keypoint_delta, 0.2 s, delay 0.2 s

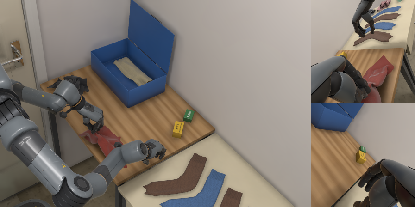R 73 1347 1049, 9 99 11, 59 -14 80, 30, tips 16 24 123, 26 70 124, 6 70 124, -15 71 121. L -168 1329 1168, -1 100 -1, -100 -1 4, 0, tips 13 -44 122, 23 -46 123, 6 -52 127, -13 -48 121. Base. Camera 2242, 5 70 71, 100 -7 0

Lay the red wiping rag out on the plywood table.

R500500500497500497503499504t500499501i500500500m500501500r500500500 L497516499500500498500500500t507476489i499513493m500513492r500499500 B500500500
